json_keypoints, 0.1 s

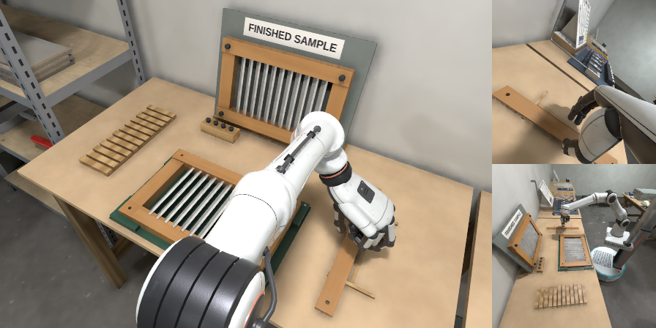R 709 207 52, 0 0 -100, 42 -91 0, 42, tips 21 35 177, 34 98 178, 9 98 178, -14 57 94, -30 56 85. Base. Camera 244 -6 736, 40 58 -71, 82 -57 0
{"arm": {"points": [708.8, 206.3, 171.7, 695.5, 235.0, 51.8, 721.7, 178.7, 51.5], "thumb": [21.4, 34.7, 176.6], "index": [33.6, 98.0, 177.8], "middle": [9.3, 98.1, 178.0], "ring": [-14.2, 56.8, 93.8], "little": [-29.9, 55.7, 84.6]}, "base": [0.0, 0.0, 0.000]}

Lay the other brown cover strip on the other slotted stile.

{"arm": {"points": [709.3, 206.3, 171.7, 695.7, 234.6, 51.8, 721.9, 178.6, 51.6], "index": [33.5, 98.7, 177.8], "middle": [9.3, 98.3, 178.1], "ring": [-14.3, 56.7, 93.8], "little": [-30.1, 55.7, 84.2]}, "base": [0.1, -0.2, 0.000]}
